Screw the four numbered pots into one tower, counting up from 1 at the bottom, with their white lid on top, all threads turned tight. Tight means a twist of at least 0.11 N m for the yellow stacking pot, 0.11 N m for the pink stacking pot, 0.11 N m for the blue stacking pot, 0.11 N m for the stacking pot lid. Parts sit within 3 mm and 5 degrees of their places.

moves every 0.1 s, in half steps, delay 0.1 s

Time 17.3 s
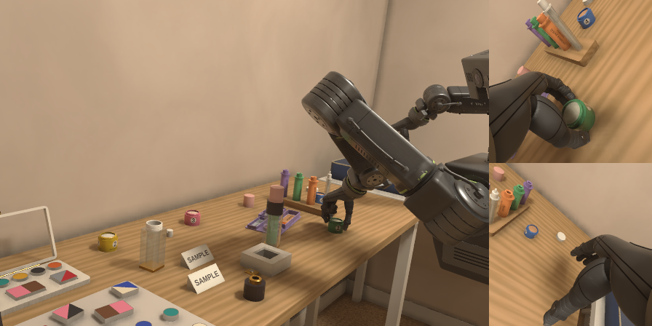C512 R619557602500600500426500568080t513490603i518589604m503590605r489590602l476588586e710511570 L568600548500600500554500416050t513491604i520429605m505429605r492466553l482467547e539515479

L500378496500482500500t500503500r500500502e534436451
L500364496500480500500t500503500i500498500m500497500l500500501e534440445
L498358496500480500500i500498500e532448445
L486358490500480500500t500502500l500499501e524458441
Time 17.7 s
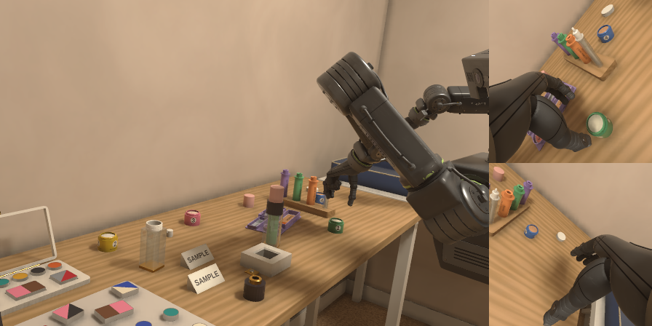C512 R619557602500600500426500568080t513490603i518589604m503590605r489590602l476588586e710511570 L568580548500600500562500422056t512495604i520426605m505426605r492466555l482468549e544505472

L467364483500480500500e514470437
L437386470500482500500e497486428
L410412457500482500500
L386446448500480500500
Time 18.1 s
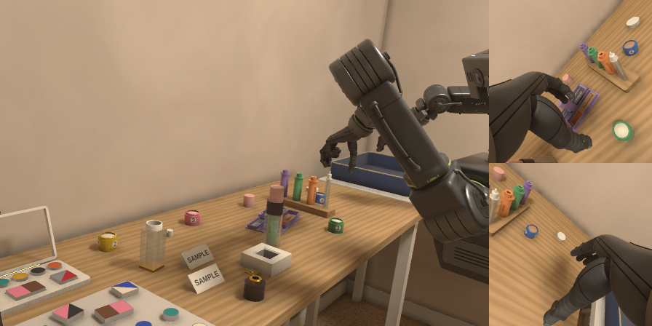C512 R619557602500600500426500568080t513490603i518589604m503590605r489590602l476588586e710510570 L562559545500600501570500429059t512496604i520425605m505425605r492466556l482467550e547499461

L374472444500480500500
L368490443500480500500e465534429
L366498441498480502500
L364500441498480502500
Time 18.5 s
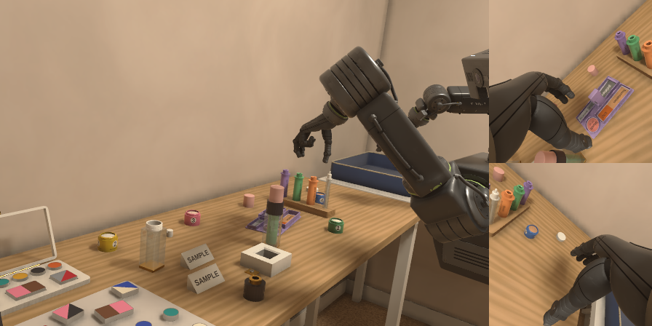C512 R619557602500600500426500568080t513490603i518589604m503590605r489590602l476588586e710511570 L541554536501600501578500437059t512496604i520425605m505425605r492466556l482467550e541504449

L366500441498480502500
L364500441500478502500e476538451
L364500441500478502500e480536457
L364502441500478502500e483532465
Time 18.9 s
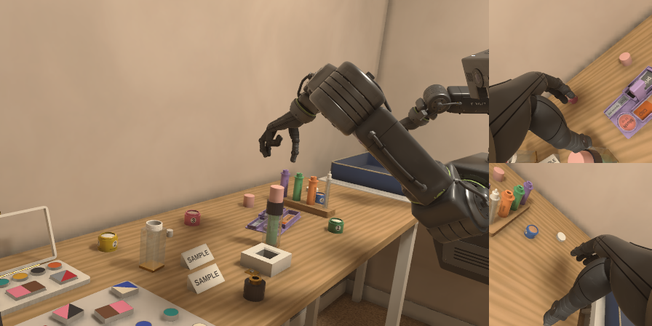C512 R619557602500600500426500568080t513490603i518589604m503590605r489590602l476588586e710511570 L519554527501600500585499447059t512496604i520425605m505425605r492466556l482467550e537510439

L366502441500480502500e483532471
L366502441500480502500e485530479
L366500441500480502500
L364500443498480502500
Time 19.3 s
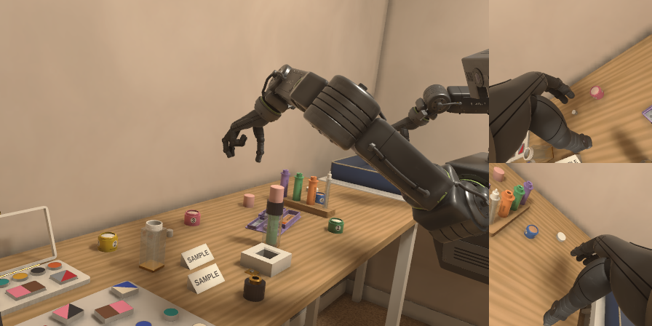C512 R619557601500600500426500568080t513490603i518589604m503590605r489590602l476588586e710510570 L497554518501600501590499456059t512496604i520425605m505425605r492466556l482467550e534516433

L364500443498480502500
L364502443498478502500e486518514
L366500441500478504500e485516523
L366500441500478504500e483514533
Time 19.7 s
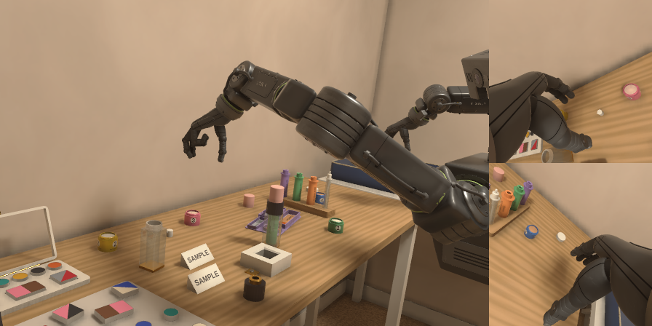C512 R619557602500600500426500568080t513490603i518589604m503590605r489590602l476588586e710511570 L475554509502600500594499467059t512496604i520425605m505425605r492466556l482467550e531520433

L366500443500480504500e480518547
L366500445500480504500
L366506445498480504500
L372524446498480504500
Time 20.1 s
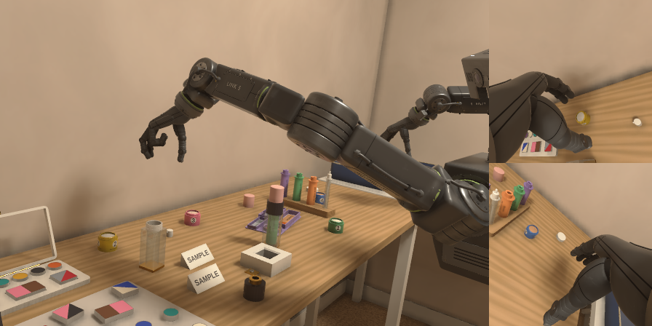C512 R619557601500600500426500568080t513490603i518589604m503590605r489590602l476588586e711511570 L453554499501600501598499478059t512496604i520425605m505425605r492466556l482467550e528523439

L380548450498480502500
L405582459500478502500
L431608470500478504500
L459626483498478504500
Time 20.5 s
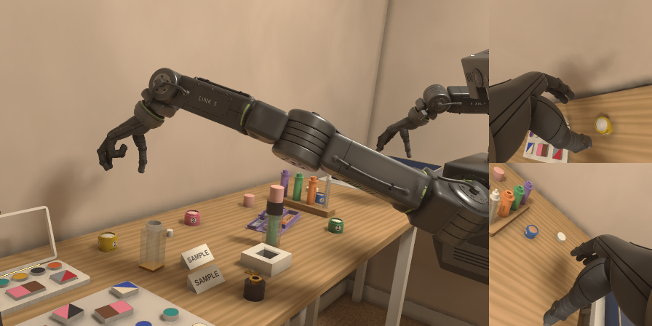C512 R619557602500600500427500568080t513490603i518589604m503590605r489590602l476588586e711511570 L434563492502600501599498489059t512496604i520425605m505425605r492466556l482467550e524532455

L480626491498480504500
L494612498500482502500
L500590500500484502500
L502558500
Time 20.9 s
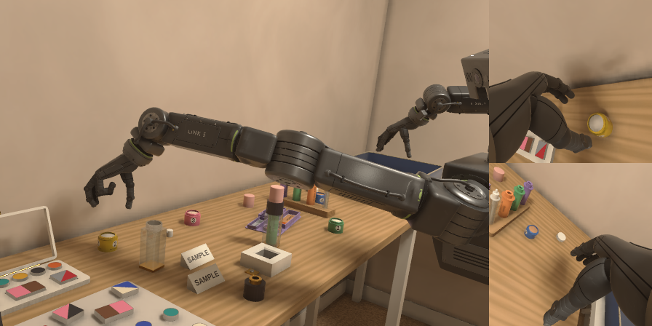C512 R619557601500600500426500568080t513490603i518589604m503590605r489590602l476588586e711511570 L430583490500600500600500501059t512496604i520425605m505425605r492466556l482467550e521541456

hold
L504508500
hold
hold
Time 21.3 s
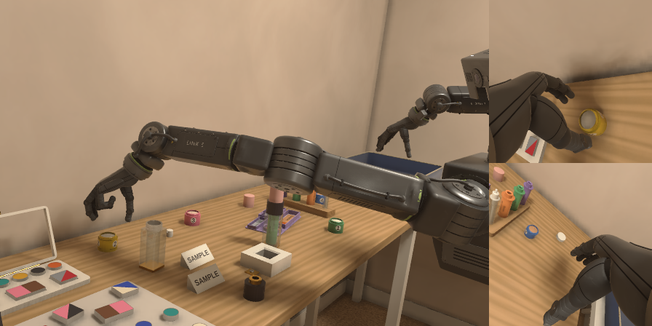C512 R619557601500600500426500568080t513490603i518589604m503590605r489590602l476588586e711511570 L430588490500600500600500504059t512496604i520425605m505425605r492466556l482467550e521544455

hold
hold
hold
L504496500
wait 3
L498518498
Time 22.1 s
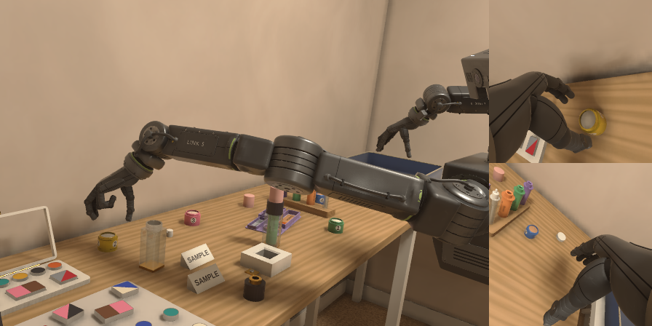C512 R619557601500600500426500568080t513490603i518589604m503590605r489590602l476588586e711511570 L430588490500600500600500504059t512496604i520425605m505425605r492466556l482467550e521543455

L494538496500500498500t500497500i500503500m500503500
L492558494t500496500i500502500m500502500
L494564494t501484499i499508500m500507499r500500498l500500499
L498558498t500499500i500501500m500501500r500501500l500500501
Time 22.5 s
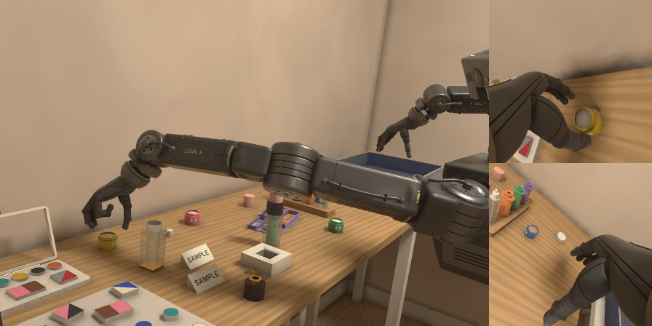C512 R619557601500600500426500568080t513490603i518589604m503590605r489590602l476588586e711511570 L429594490501600500600499504053t513493604i520427605m505427605r492466556l482467550e520547457

L500546498t501488499i500508500m500507500r500500499l500500499
L502528500t500505500i500499500m500500501r500500501l500500501
hold
Lt499507500i500496500
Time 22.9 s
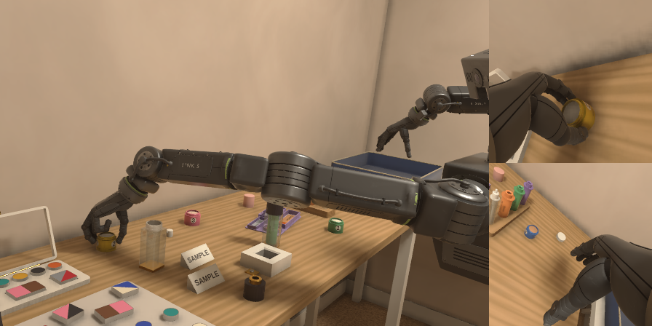C512 R619557601500600500426500568080t513490603i518589604m503590605r489590602l476588586e711511570 L428601490501600500600499504043t513487604i520432605m505431605r492466555l482467550e520551458

Lt499497500i500503500m500503500
L504500498i500505500m500505500
Lt500494500m500505500
Lt500495500i500505500m500505500
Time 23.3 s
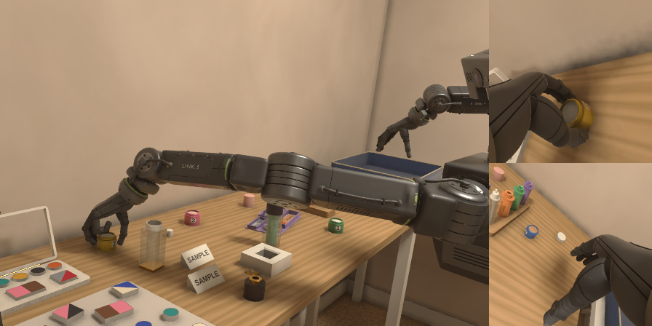C512 R619557601500600500426500568080t513490603i518589604m503590605r489590602l476588586e711511570 L429602490501600500600499504041t512487604i520434605m505434605r492466556l482467550e520551458

Li500505500m500505500
Lt501496500i500502500m500503499
Lt502482496i499508498m500508497r500500498l501500498
Lt503469491i499513497m499513495
Lt503466488i499516496m499515495r500500497
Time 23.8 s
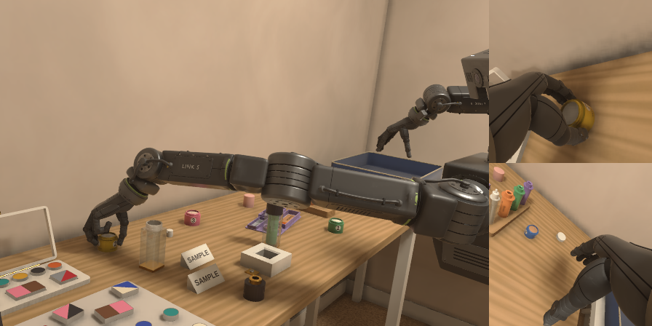C512 R619557601500600500426500568080t513490603i518589604m503590605r489590602l476588586e711511570 L429602489501600500600499504037t513486605i520436605m505437605r492466555l482467550e520551457

Lt503466488i498518496m500517495l501500498
Lr500500498
Lr500500498l501500498
Lm499517494r500500498l500500498
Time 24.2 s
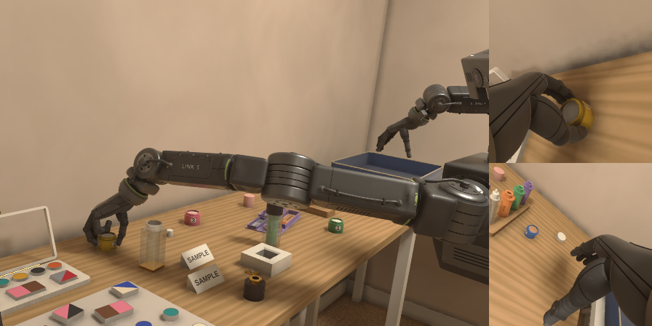C512 R619557601500600500426500568080t513490603i518589604m503590605r489590602l476588586e711511570 L429602489501600500600499504034t513484604i520436605m505437605r492466552l483467547e520551457

hold
Lr500500498l500500498
L502482500500502500500
L502458500500504500500
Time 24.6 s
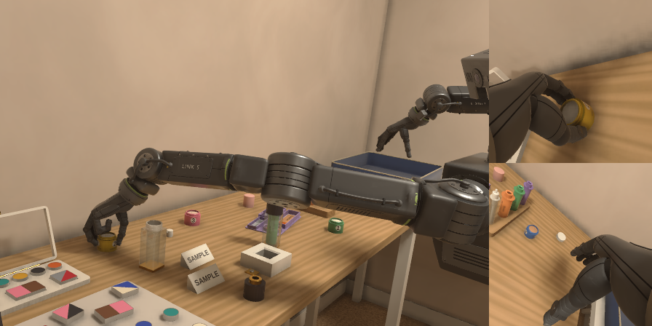C512 R619557601500600500426500568080t513490603i518589604m503590605r489590602l476588586e711511570 L429602489501600500600499504034t513484604i520436605m504437605r492467550l482467545e520551457

L502422500500508500500r500499498l500499499
L504392500500512502500
L504370498500516502500
L506356498500516502500
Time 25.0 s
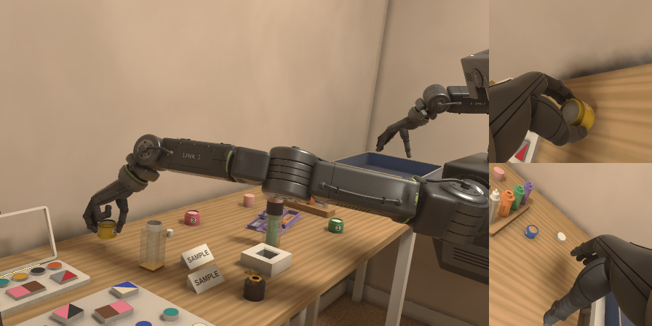C512 R619557601500600500426500568080t513490603i518589604m503590605r489590602l476588586e711511570 L428592490501600500600499500034t513484604i519436605m504437605r492466548l482466544e520548457

L514356504500516500500
L528358509500516500500r499499499l500499499
L547376516500514498500
L563404522500512500500
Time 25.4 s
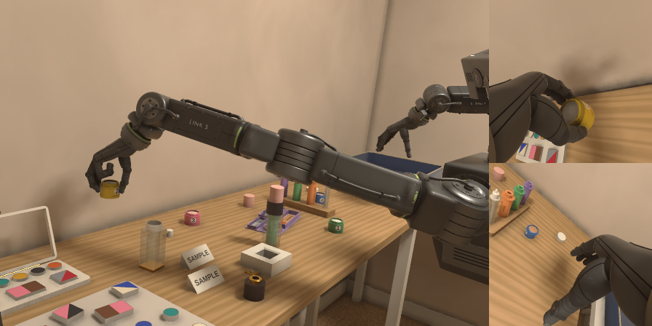C512 R619557602500600500427500568080t513490603i518589604m503590605r489590602l476588586e711511570 L430569490500600500600500491034t513484604i519436605m504437605r492466548l482466543e523540464

L575434525500512500500e511442402
L587458531500512500500
L607476540500512498500
L626488550502514498500
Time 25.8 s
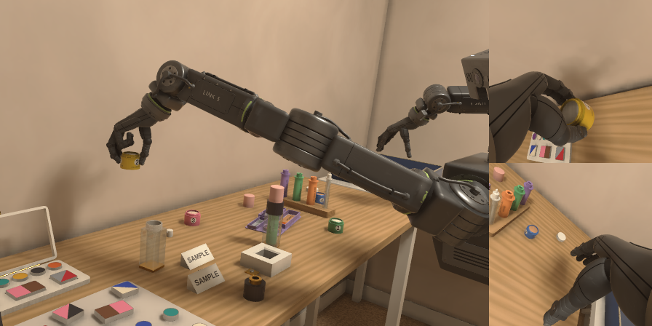C512 R619557601500600500426500568080t513490603i518589604m503590605r489590602l476588586e711511570 L440556494500600499599500484034t513484604i519436605m504437605r491465547l482465543e524530450

L638496555502516498500e517480425
L642500555502516498500t502467487r500499500
L642502557500516498500
L640502557500516498500e515480473
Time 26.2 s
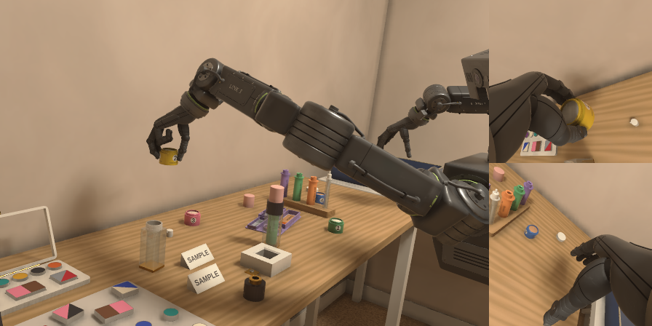C512 R619557601500600500426500568080t513490603i518589604m503590605r489590602l476588586e710511570 L461554503499600500597501476034t512484604i519436605m504437605r491465547l482465543e527526437

L640502557500516498500e517474485
L642502557500516498500e522460495
L642502557500516498500e522458505
L642502557500516498500e521458515
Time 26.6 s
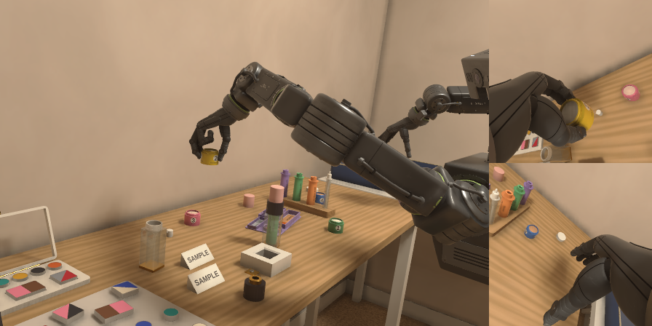C512 R619557601500600500426500568080t513490603i518589604m503590605r489590602l476588586e710511570 L483554512499600500595501467034t511483604i519436605m504437605r491464547l482465543e530522433

L640502557500516496500e523456523
L640502555500516496500e529448531
L640502555500516496500e529448537
L640502555502516498500e530452545
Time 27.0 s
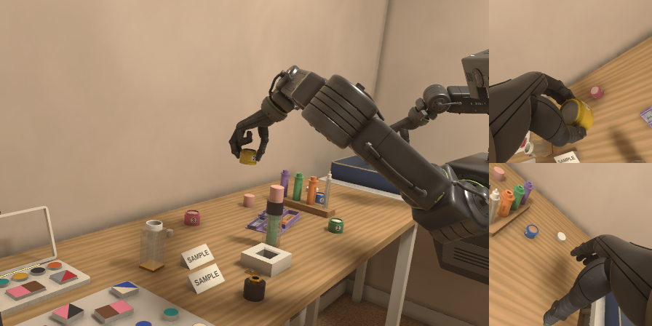C512 R619557602500600500426500568080t513490603i518589604m503590605r489590602l476588586e710511570 L506554522499600499591501459034t511483604i519436605m504437605r491464547l482465543e534514436

L640502557502516498500e528456551
L640504557500516498500e530456559
L642502557500516498500e546446564
L642502557500516498500e554444568
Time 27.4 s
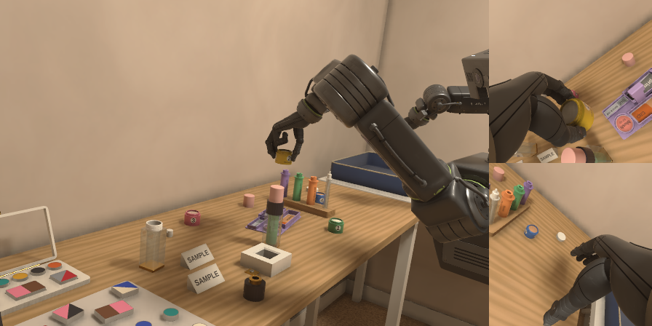C512 R619557602500600500426500568080t513490603i518589604m503590605r489590602l476588586e710510570 L528554531499600500587501451034t511483604i519436605m504437605r491464547l482465543e539506444

L642504555500516496500e559450572
L638514553500516496500e553462576
L632536551500516496500e545474582
L616564546502516498500e535486585
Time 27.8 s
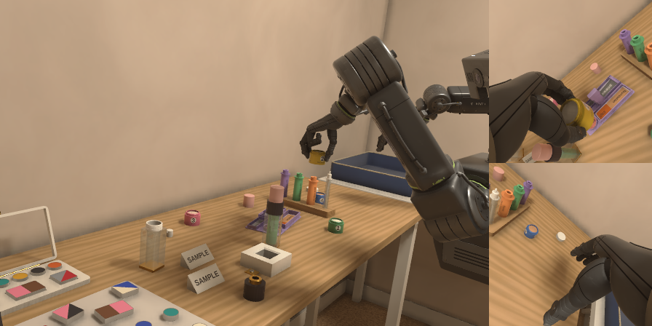C512 R619557602500600500427500568080t513490603i518589604m503590605r489590602l476588586e710511570 L551554540499600499582500443034t511483604i519436605m504437605r491464547l482465543e548498455

L589596535502516498500e513508584
L561618522502516498500e495526578
L534632511500516496500e482538569
L516626503500514496500
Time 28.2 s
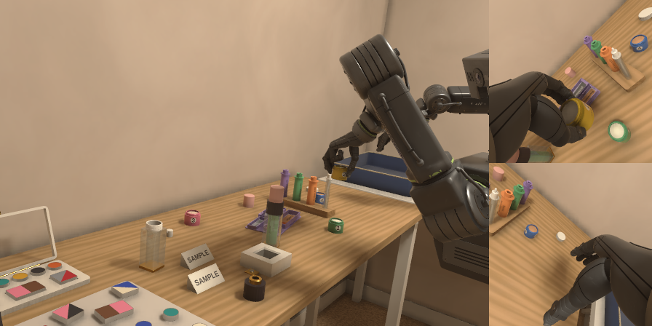C512 R619557602500600500426500568080t513490603i518589604m503590605r489590602l476588586e710510570 L566567547499600500577501436034t511483604i519436605m504437605r491464547l482465543e552497468

L508608498500514498500
L504580496
L502546496502508500500
hold
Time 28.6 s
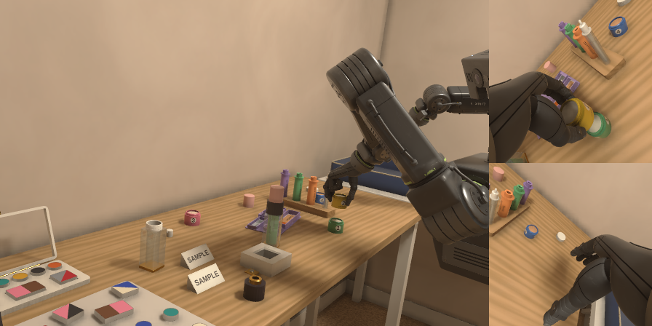C512 R619557602500600500426500568080t513490603i518589604m503590605r489590602l476588586e710511570 L569586548500600499572500431034t511483604i519436605m504437605r491464547l482465543e549503477

hold
hold
Lt504467488i498519495m501517494
hold
hold
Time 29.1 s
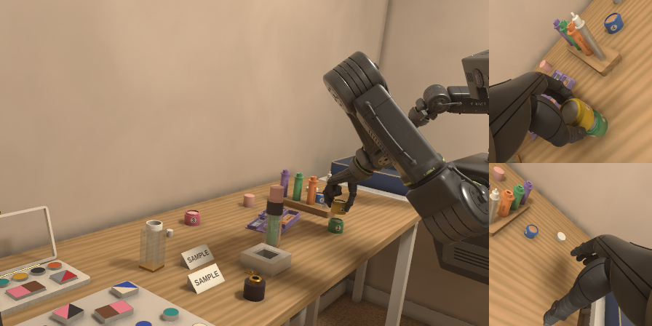C512 R619557602500600500426500568080t513490603i518589604m503590605r489590602l476588586e710511570 L569589548500600500571500429034t511484604i519436605m505437605r491464547l482465543e548504478

hold
L498500496
hold
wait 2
L500514498500502500500
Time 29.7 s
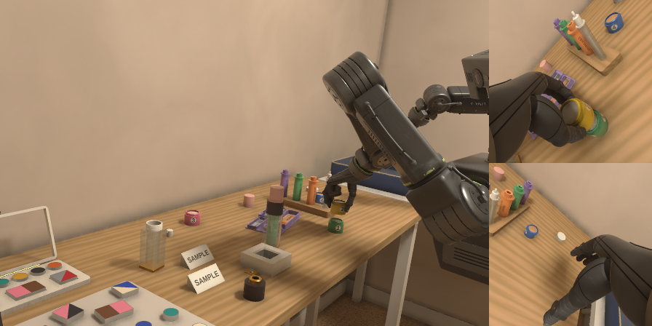C512 R619557602500600500426500568080t513490603i518589604m503590605r489590602l476588586e710511570 L568589548500600500571500429034t511484604i519436605m506437605r491464547l482465543e548505478

L498528498500506500500
L498536498500510500500
L498530498500516500500e490514508
L500520498500528500500
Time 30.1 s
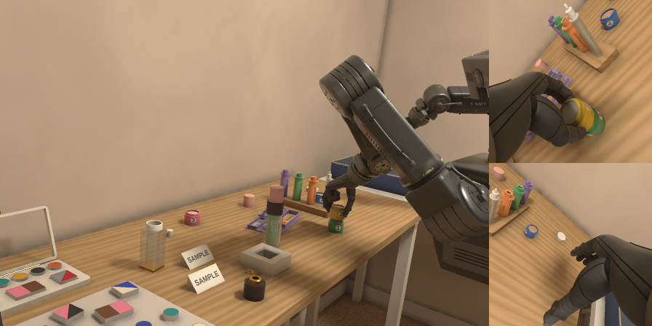C512 R619557602500600500426500568080t513490603i518589604m503590605r489590602l476588586e710511570 L568593548500600500568500427034t511484604i519436605m506437605r491464547l482465543e547506479

L500510498500546500500
L498506498500574500500t505467488e458518453
L498506498500598500500
L500506500500608500500e446536442
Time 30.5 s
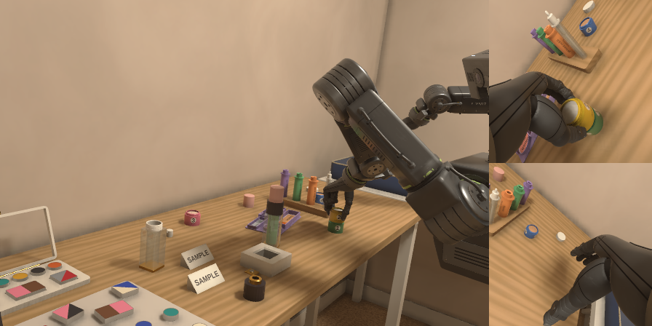C512 R619557602500600500426500568080t513490603i518589604m503590605r489590602l476588586e710511570 L568595548500600499545499410034t512484604i519436605m505437605r491464547l482465543e543508476

L502506500500608500500e440554448
L502504498500608498500e442564458
L502504496502608498500e433594464
L500504496502614498500
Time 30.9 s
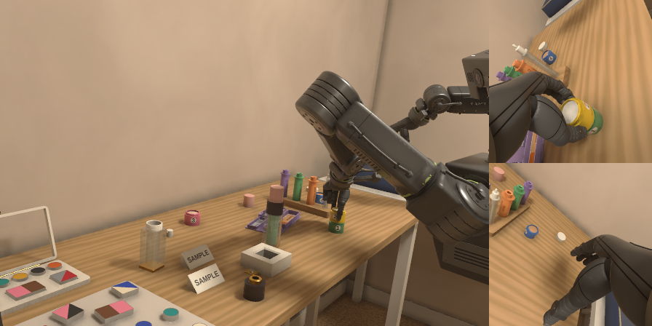C512 R619557602500600500426500568080t513490603i518589604m503590605r489590602l476588586e710511570 L568595548499600498485498401034t513484604i519436605m505437605r491464547l482465543e535515467

L500506494502620498500
L500506494502626498500
L502506494500628498500t502474492i499514497m500512496
L500506496500628496500t500491498i500505499m500504499e496588566
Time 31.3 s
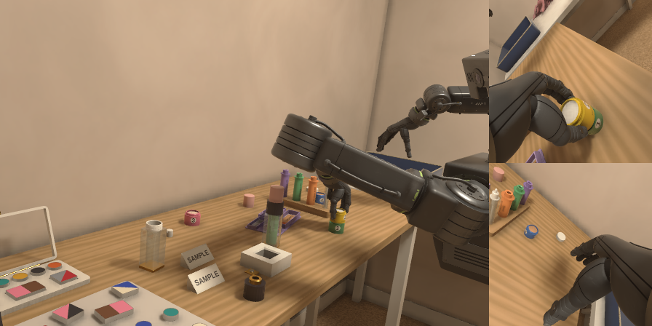C512 R619557602500600500427500568080t513490603i518589604m503590605r489590602l476588586e710511570 L568595548498600499427498431034t513484604i519436605m505437605r491464547l482465543e524535466

L500506496500626496500t500501500i500499500m500499500
L500506498500610496500t500501500m500499500e521536579
L500504498500584498500t500502500i499499500m500499500e522508561
L502500498500534498500t500502500i500498500m500498500
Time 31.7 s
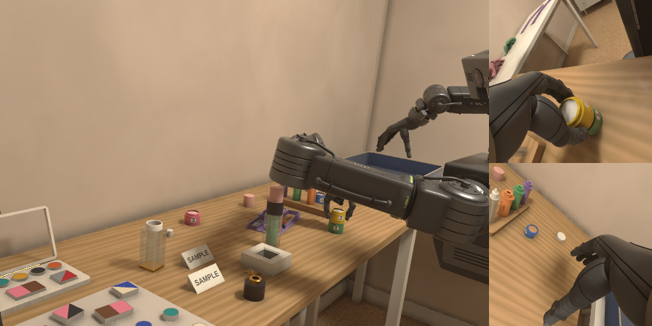C512 R619557602500600500426500568080t513490603i518589604m503590605r489590602l476588586e710511570 L568596548499600500400499491039t513486604i520435605m505436605r491464547l482465543e525547476

L504496496500484500500t500506500i500494500m500495500r500501501l500500501e500482492
L504496496500436500500t499508500i500492500m500493500r500502503l501502502
L502494496500404500500t499505500i500495500m500495500r500501505l500501504
L502494496502384500500t500502500i501500500l500501503
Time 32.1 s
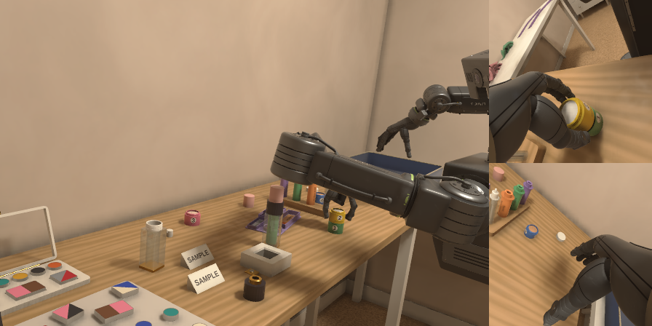C512 R619557602500600500426500568080t513490603i518589604m503590605r489590602l476588586e711511570 L568596548499600499402499482051t513493604i519428605m505430605r491466549l482466544e525544477

L502494496502376500500t500499500i500502500r500500502e500428430
L502494498502374498500r500500502l500500502
L500494498502376498500l500500502e549362474
L500494500504386496500r500500502l500500502
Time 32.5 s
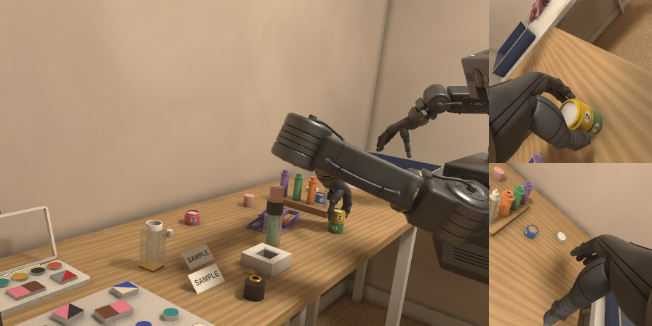C512 R619557602500600500426500568080t513490603i518589604m503590605r489590602l476588586e711511570 L568595548498600499436498423051t513493604i520429605m505429605r492466553l481467547e525534466

L500494498502396498500r500500502e583366517
L500494498502400498500l501500501e555424522
L500494500502400498500t500498500i500501500m500501500l501500501
L498494502504394500500t500496500i500502500
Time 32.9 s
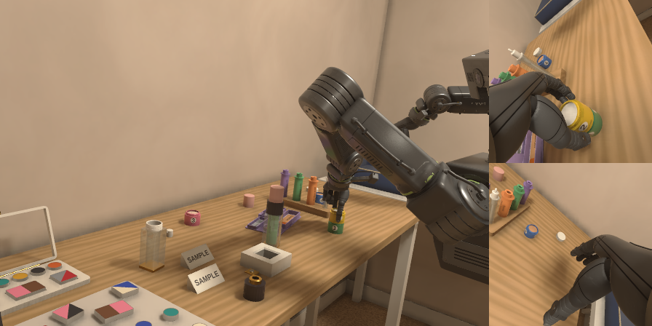C512 R619557602500600500426500568080t513490603i518589604m503590605r489590602l476588586e710511570 L568595547500600498491498400051t513493604i519429605m505429605r492466555l482467549e536513467

L500494502504386500500t500499500i500501500r500500501e532486555
L500496500504394500500t500497500i500501500m500501500
L502496498502410500500t500487499i500506500m500506499r500500499l500500499
L502498498502452502500t500497500i500503500m500503500r500501500l500500501
